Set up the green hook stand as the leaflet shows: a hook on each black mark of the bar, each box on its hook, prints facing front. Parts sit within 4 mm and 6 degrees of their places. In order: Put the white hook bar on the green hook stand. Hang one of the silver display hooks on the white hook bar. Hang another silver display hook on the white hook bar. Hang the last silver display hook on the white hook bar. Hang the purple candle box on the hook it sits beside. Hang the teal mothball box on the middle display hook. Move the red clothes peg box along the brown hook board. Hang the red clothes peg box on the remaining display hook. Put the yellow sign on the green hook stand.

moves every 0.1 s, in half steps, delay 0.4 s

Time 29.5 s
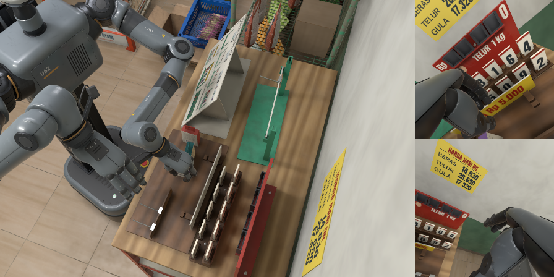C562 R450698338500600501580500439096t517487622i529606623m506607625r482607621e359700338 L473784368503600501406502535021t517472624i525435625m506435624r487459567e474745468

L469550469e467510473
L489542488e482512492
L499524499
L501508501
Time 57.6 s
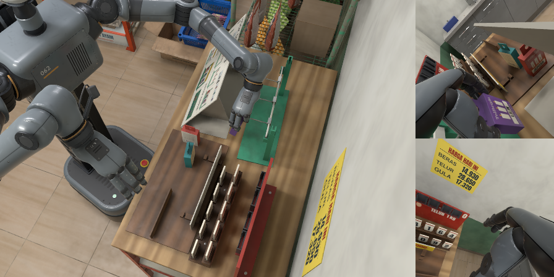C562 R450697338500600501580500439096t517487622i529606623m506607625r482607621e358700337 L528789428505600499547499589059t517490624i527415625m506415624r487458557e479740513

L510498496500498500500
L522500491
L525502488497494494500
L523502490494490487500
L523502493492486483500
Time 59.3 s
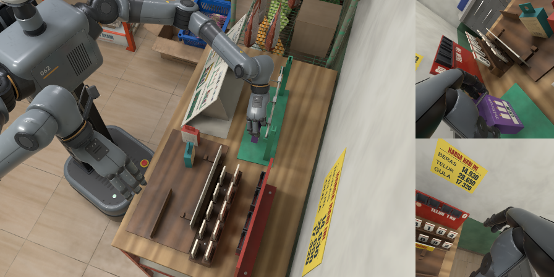C562 R450697338500600501580500439096t517487622i529606623m506607625r482607621e358700337 L543792423525597494529499596059t517490624i527415625m506415624r487458557e478743512

Lt500502500i500498500m500498500
Lt500502500i500497500m500498500
Lt500506500i500495500m500495500r500500501
Lr500501505
Li500498500m500497500r500502506
Lr500501506
Lr500500505
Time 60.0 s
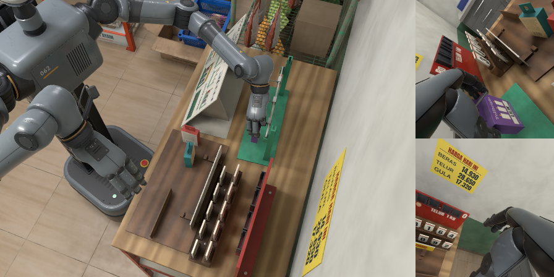C562 R450697338500600501580500439096t517487622i529606623m506607625r482607621e358700337 L543792423525597494529499596067t516494624i527411625m506411625r487458558e478743512

hold
Lt501500500
hold
hold
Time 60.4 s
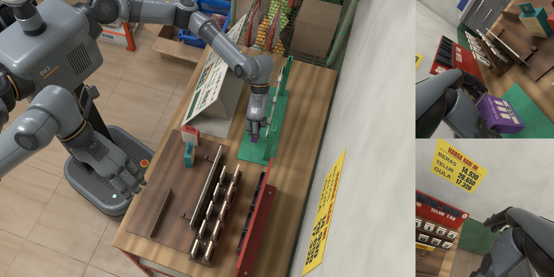C562 R450697338500600501580500439096t517487622i529606623m506607625r482607621e358700337 L543792423525597494529499596074t516498624i528409625m506408625r487460565e478743512

L496480501
L493460501t500502500i500498500m500497500
L490446501
L486448499m500498500e502474517
L471460486500498500500
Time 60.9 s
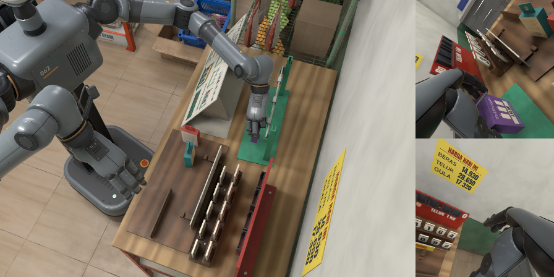C562 R450698338500600501580500439096t517487622i529606623m506607625r482607621e358700337 L543791423525597494529499596074t517498624i528409625m506408625r487460566e478742512

L452476474
L431488460500496500500
L422494452
L413498449499496501500
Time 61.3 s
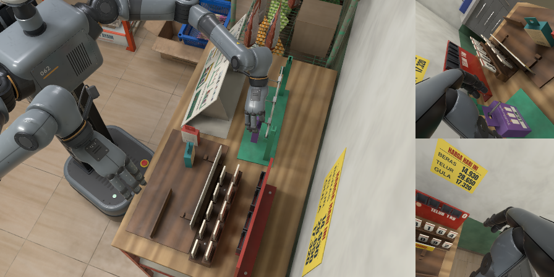C562 R450697338500600501580500439096t517487622i529606623m506607625r482607621e358700338 L540781423525597494529499596078t517500624i528407625m506406625r487460566e479739515

L412500450499494501500
L409506456500494500500
L405508464500496500500
L402510473500496500500
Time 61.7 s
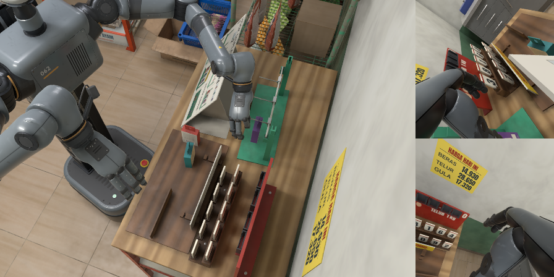C562 R450697338500600501580500439096t517487622i529606623m506607625r482607621e359700338 L523779413525597494525499597078t517500624i528407625m506406625r487460566e478739518

L403512483499494499500
L403516491
L408516494499496501500
L424518496
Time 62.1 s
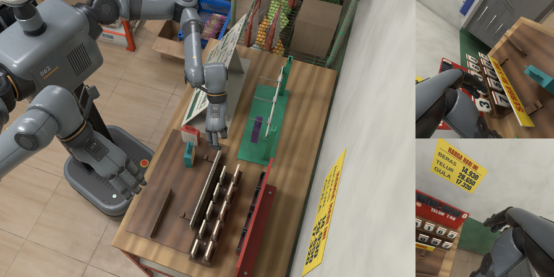C562 R450698338500600501580501439096t517487622i529606623m506607625r482607621e358700338 L502780405526597495521499598078t517500624i528407625m506406625r487460566e477742518

L446520497500498500500
L472526499
L492530500
L500520500
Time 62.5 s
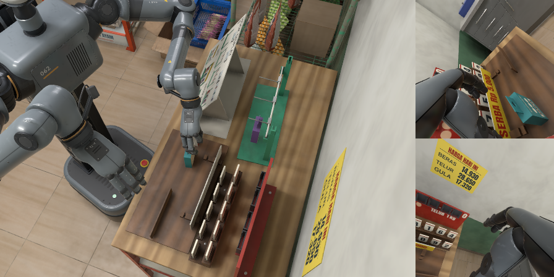C562 R449697338500600501580500439096t517487622i529606623m506607625r482607621e358700338 L483784404526596495518500598078t517500624i528407625m506406625r487460566e475747519

L501506501
hold
hold
L500516500
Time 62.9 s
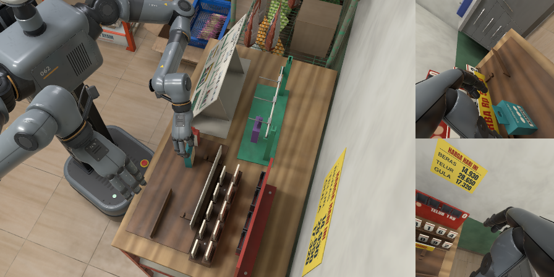C562 R450697338500600501580500439096t517487622i529606623m506607625r482607621e358700338 L479789403526596495518500598078t517500624i528407625m506406625r487460566e473750519

L500534500501498501500
L500546500
L500550497
L499544499
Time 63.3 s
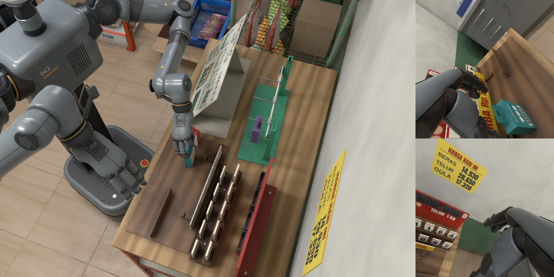C562 R449697338500600501580500439096t517487622i529606623m506607625r482607621e358700338 L479790403526596495518500598078t517500624i528407625m506406625r487460566e473750519

L499534501t500498500i500501500m500503500
L500522500t500492500i499506500m500508500
L500514500t500489500i499510500m500512500
Lt500489500i499510500m500511500
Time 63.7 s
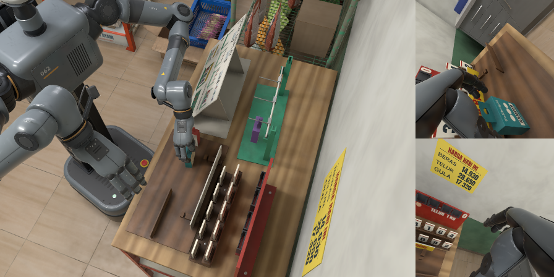C562 R450698338500600501580500439096t517487622i529606623m506607625r482607621e358700338 L479799403525597496517500599078t517500624i528407625m506406625r487460566e471754519

Lt500497500i499508500m500505500
Lt500499500i500498500m500501500
Lt500493500i500500499m500503499r500500499
Lt501487500i500502500m500505499r500500497
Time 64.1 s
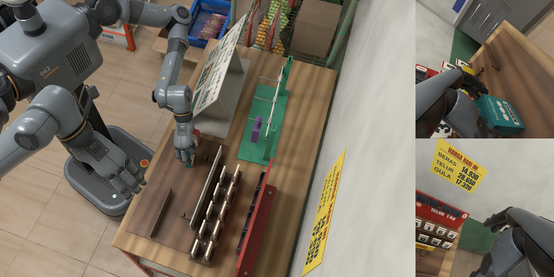C562 R450697338500600501580500439096t517487622i529606623m506607625r482607621e358700338 L479804403525597496517500598062t517493624i527414625m506415625r487460566e470756519

Lt501486500i500505500m500506499
Lt501486499i500506500m500508499r500500497
Lr500500497
L500496500i500506500
L500478500r500500497
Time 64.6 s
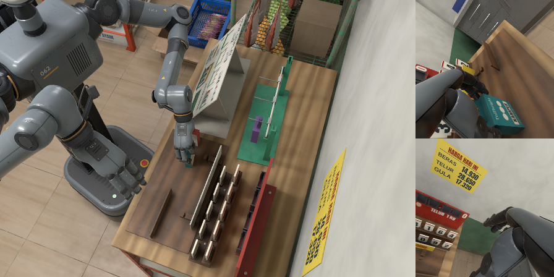C562 R450697338500600501580500439096t517487622i529606623m506607625r482607621e358700338 L479804403525597496517500598060t517491624i527415625m506415625r487459564e470756519

L503458500
L519448497499502501500r500499497
L539446492500504503500
L564442493501506504500
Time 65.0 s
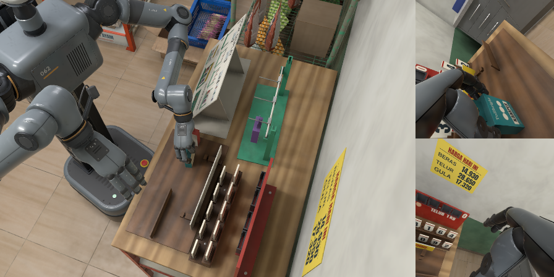C562 R450698338500600501580500439096t517487622i529606623m506607625r482607621e358700338 L479803403525597496517500598059t517491624i527415625m506416625r487459561e470756519

L581440497501508507500r500499498
L587438507501510507500
L590440521502512509500
L583450541502512509500
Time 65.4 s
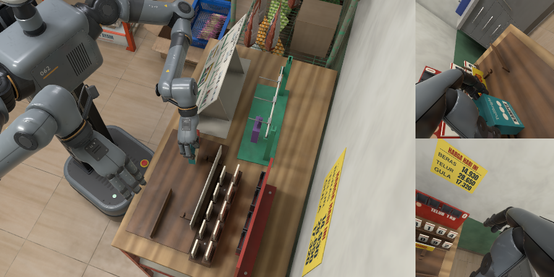C562 R449697338500600501580500439096t517487622i529606623m506607625r482607621e358700338 L485792402524597495519500598059t517491624i527415625m506416625r487459558e473751518

L578464559501510507500
L569480575501510507500
L560496586502512509500
L555510593504512507500
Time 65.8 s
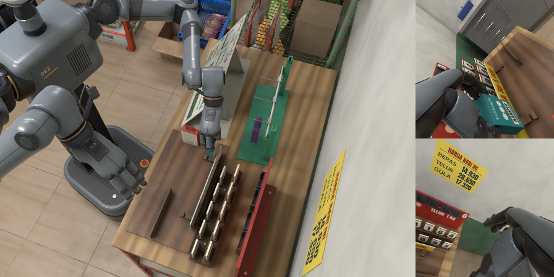C562 R450698337500600501580500439096t517487622i529606623m506607625r482607621e358700338 L506778406518598495528500596059t517491624i527415625m506416625r486458556e478739516

L552520593504510507500e492488526
L548534589504510507500e492492521
L544544584504510507500
L543546580503510506500
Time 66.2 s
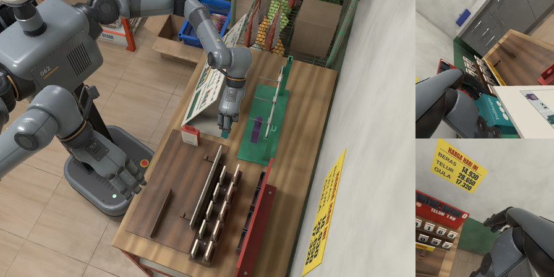C562 R450697338500600501580500439096t517487622i529606623m506607625r482607621e358700338 L518777422512599495535500594059t517491624i527415625m506416625r486458556e477736521

L543540571504508504500
L536528548
L526516522501502501500
L514506509
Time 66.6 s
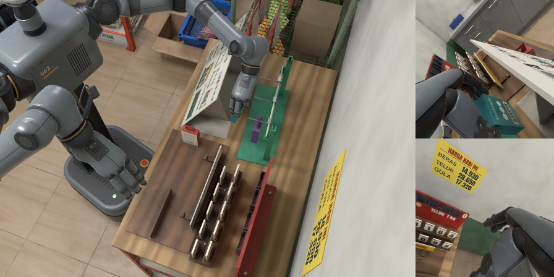C562 R450697338500600501580500439096t517487622i529606623m506607625r482607621e358700338 L530786443506600496543501590059t517491624i527415625m506416625r486458556e475736526

hold
L500498500501500499500
hold
L501498499
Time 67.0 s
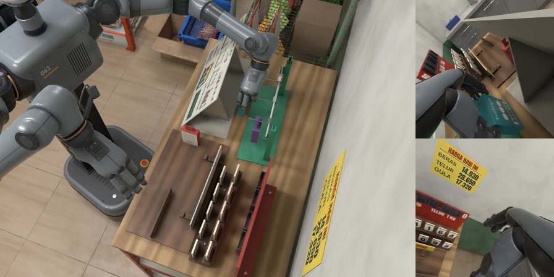C562 R450698338500600501580500439096t517487622i529606623m506607625r482607621e358700338 L536790450504600497545501589059t517491624i527415625m506416625r486458556e476737524

L511500498501500501500
L521500497
L527500494500496494500
L524502491496490487500
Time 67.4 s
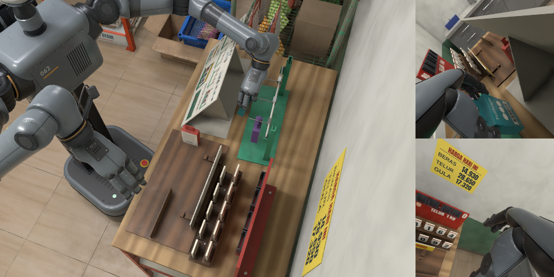C562 R450697338500600501580500439096t517487622i529606623m506607625r482607621e358700338 L536790450505600498545500589059t517491624i527415625m506416625r486458556e476737523

L523502493494486484500
L523502495492484483500
L523502493492484483500
L523504493494486484500t500487499r500499500
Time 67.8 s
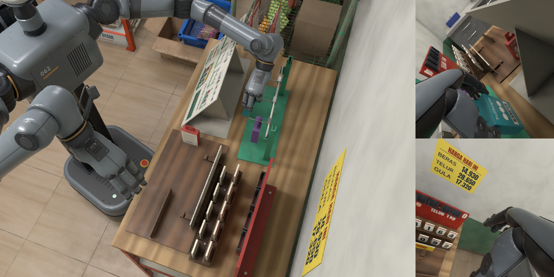C562 R450698337500600501580500439096t517487622i529606623m506607625r482607621e358700338 L541790449507600498543499590059t517491624i527415625m506416625r486458556e478738519

L523508493496492487500
L519510494499496493500
L510506496
hold
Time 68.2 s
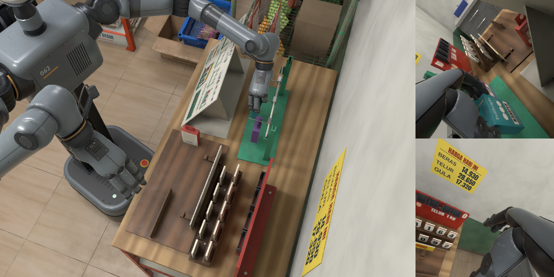C562 R450697338500600501580500439096t517487622i529606623m506607625r482607621e358700338 L546791447519598494533499595059t517491624i527415625m506416625r486458556e476738523

hold
hold
Lt500494500i500503500m500504500
L500500500t499500500i500501500m500501500
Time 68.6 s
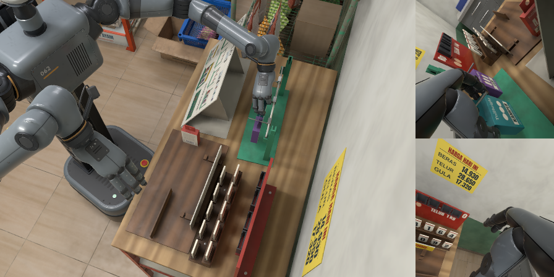C562 R450698338500600501580500439096t517487622i529606623m506607625r482607621e358700338 L550792446524597494530499595059t517491624i527415625m506416625r486457556e476740522

Lt500501500i500499500m500499500
Lt500501500i500498500m500498500
Lt501501500i500497500m500497500
Lt500502500i500497500m500497500
Lt500506500i500495500m500495500r500502504
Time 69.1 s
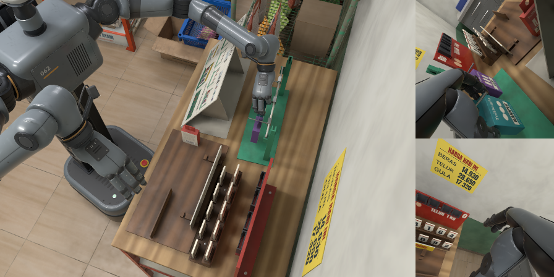C562 R450697338500600501580500439096t517487622i529606623m506607625r482607621e358700338 L550792446524597494530499595060t516492624i527415625m506415625r486457556e476740522

Lt500505500r500503506
Lt500503500r500503507
Lr500501506
Lr500500504
